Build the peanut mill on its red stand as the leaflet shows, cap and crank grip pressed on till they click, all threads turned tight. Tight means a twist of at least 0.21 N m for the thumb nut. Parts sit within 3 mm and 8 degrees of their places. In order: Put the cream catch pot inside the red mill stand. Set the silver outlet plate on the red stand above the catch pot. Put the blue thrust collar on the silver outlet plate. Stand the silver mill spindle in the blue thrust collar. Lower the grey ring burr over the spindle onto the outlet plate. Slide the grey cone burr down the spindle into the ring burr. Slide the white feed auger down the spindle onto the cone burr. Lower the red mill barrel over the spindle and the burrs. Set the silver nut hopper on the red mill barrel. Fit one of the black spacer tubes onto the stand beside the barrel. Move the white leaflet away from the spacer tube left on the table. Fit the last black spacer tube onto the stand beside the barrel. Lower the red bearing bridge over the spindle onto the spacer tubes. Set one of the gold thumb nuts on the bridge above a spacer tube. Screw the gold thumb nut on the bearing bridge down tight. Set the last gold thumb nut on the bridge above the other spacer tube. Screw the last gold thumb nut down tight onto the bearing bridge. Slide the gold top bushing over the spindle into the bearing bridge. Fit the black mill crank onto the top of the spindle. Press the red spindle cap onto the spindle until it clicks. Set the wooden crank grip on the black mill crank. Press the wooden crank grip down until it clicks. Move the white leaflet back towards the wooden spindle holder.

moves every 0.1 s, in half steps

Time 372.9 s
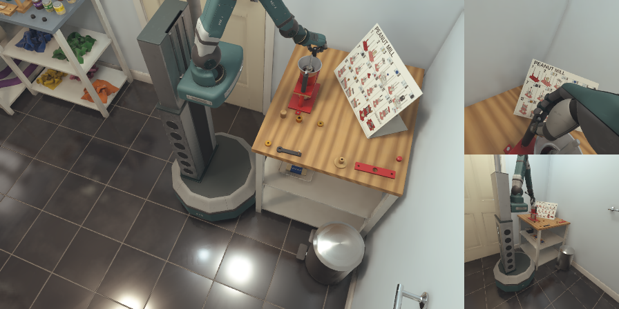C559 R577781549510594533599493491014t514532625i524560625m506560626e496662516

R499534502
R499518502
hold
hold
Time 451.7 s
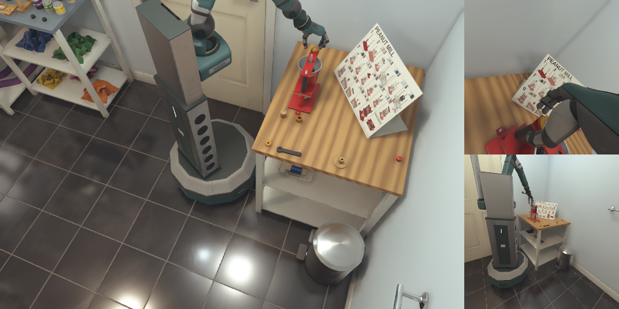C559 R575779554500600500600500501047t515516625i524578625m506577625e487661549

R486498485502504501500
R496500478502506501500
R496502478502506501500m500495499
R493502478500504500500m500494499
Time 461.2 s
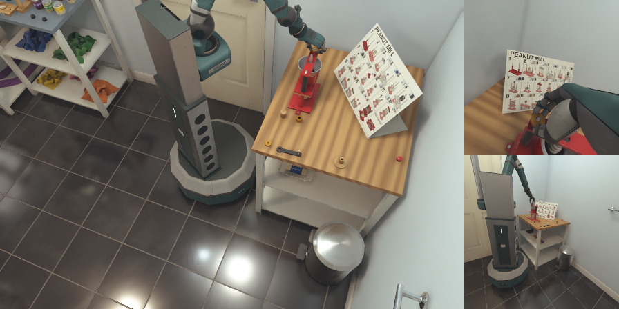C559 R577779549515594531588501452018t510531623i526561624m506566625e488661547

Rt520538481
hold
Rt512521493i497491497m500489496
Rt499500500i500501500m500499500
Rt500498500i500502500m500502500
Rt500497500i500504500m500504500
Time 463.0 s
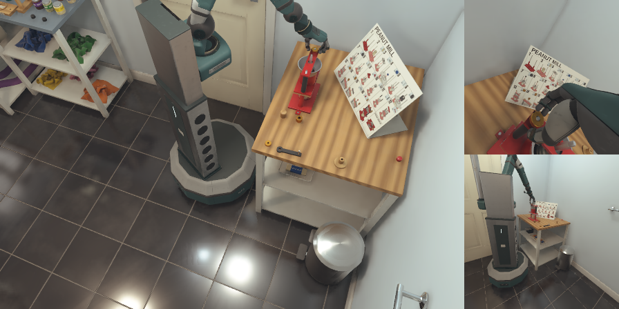C559 R577779548500599510598502482036t515521625i524572625m506572625e489661547

R501498506479468502500
R501500506479468502500
R501500506478468499500
R499500504478468499500
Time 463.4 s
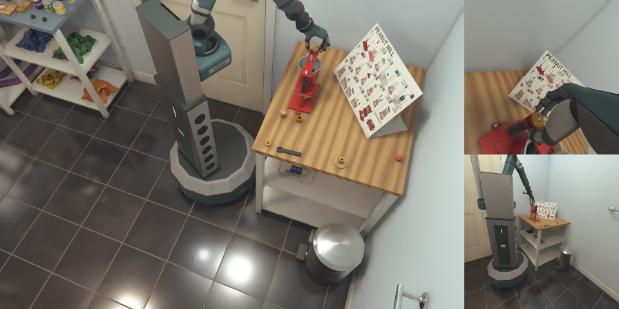C559 R577779549498600494600502505036t515521625i524572625m506572625e489661548

R499500504480468498500
R499500504478468497500
R498500503479468495500
R497500505479470492500
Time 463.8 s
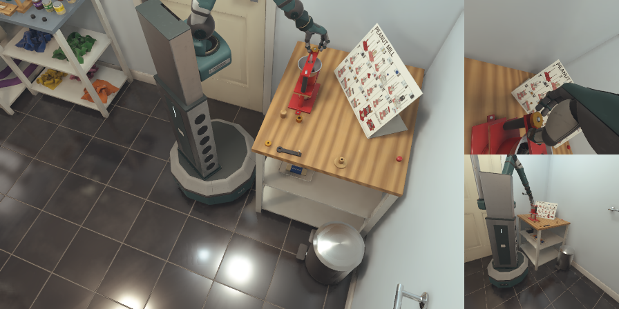C559 R577779549504598479596502527036t515521625i524572625m506572625e489661548

R497502505479470492500
R497502505477470491500
R498502503481476492500
hold
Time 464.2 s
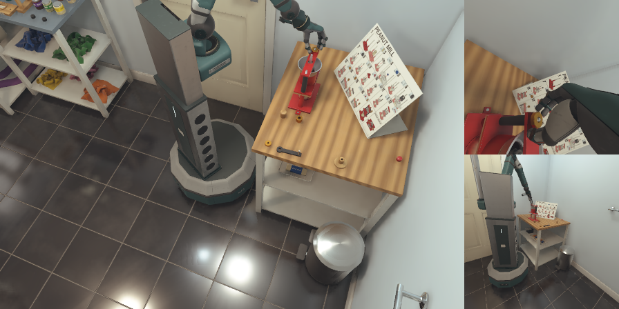C559 R577779549515593467589502546036t515521625i524572625m506572625e488661549

hold
hold
Rt500505500i500495500m500495500
hold
Rt500505500i500495500m500495500
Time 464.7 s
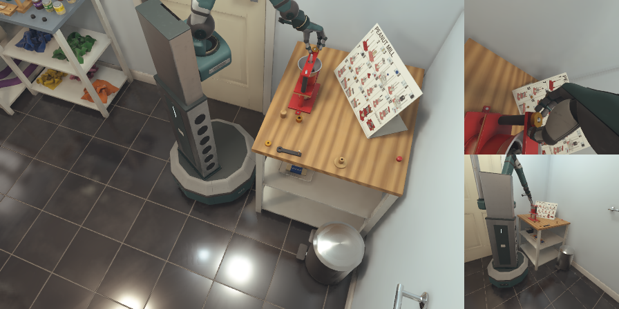C559 R577779549516593466588502547029t515525625i524568625m506568625e488661549

Rt500505500i500495500m500495500
Rt500505500i500499500m500495500
Rt501507498i499497499m500497499
Rt502522493i498489497m500490496
Rt504535485i497482494m499484492
R500500500505506503500t505538482i497480493m499481491
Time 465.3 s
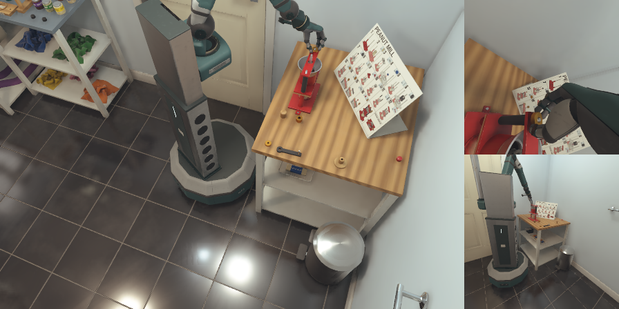C559 R577779549516593466588502547021t515529624i524565625m506565625e488661549

R501498498513516506500t505539481i497479492m499480490
R502498497519526508500t505538482
R503498495521530508500
R503498495521532508500t507538482
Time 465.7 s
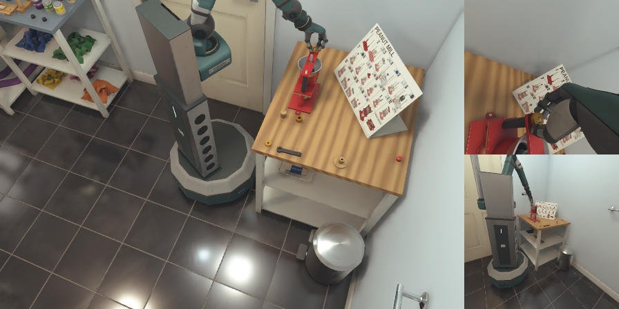C559 R577779549506597477595502531020t511529624i524564625m505564625e489661549

R503498495523532506500
R502498494523532506500t510539481i496482493m500481491
R502498494522532503500
R501498491520534502500t514539481
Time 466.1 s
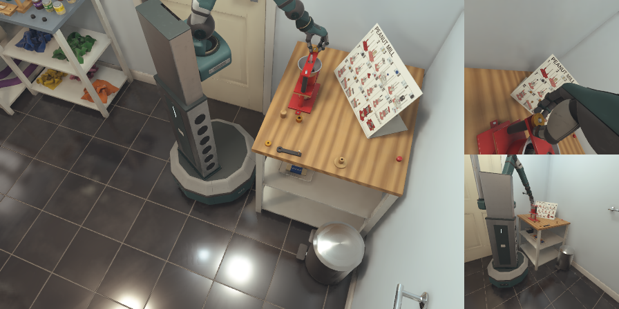C559 R577779549499600492600502509019t507530623i523563625m506565625e489662548

R501498491522534501500
R500498493522534501500
R499498492521534498500t517539481m499480491
R499498492521534498500
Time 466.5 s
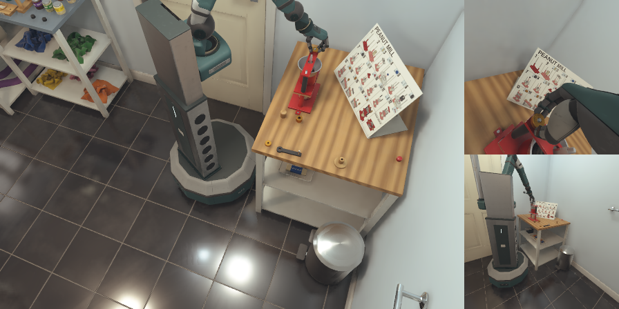C559 R577779549500600508599501486018t505531623i523562625m506565625e489661548

R497500493522534496500t521539481m499479491
R497500493522532496500
R497500493522532493500t523537482i497481493
R496500495522532493500
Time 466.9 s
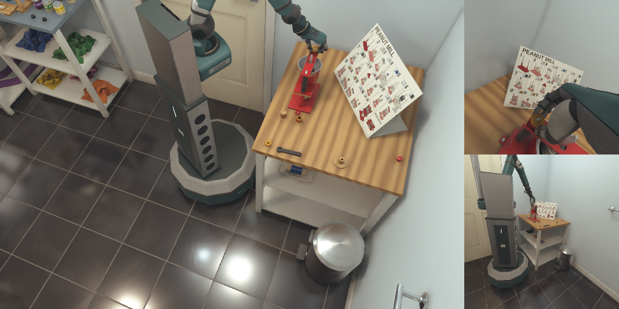C559 R577779549507597523593502464017t504532622i524563625m507565625e489661547

R496502495523532492500t524537481i497480492
R498502496519526491500
R498502499t525537481i495479491m498479490
hold
